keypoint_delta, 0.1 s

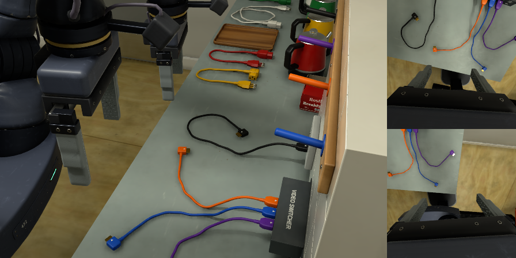R -113 303 382, 0 100 0, -12 0 -99, 110. L -38 398 679, 3 100 0, -14 0 -99, 87. Camera 648, 0 60 80, 100 0 0

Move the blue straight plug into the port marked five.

R500500500 L515528473527497534521498454
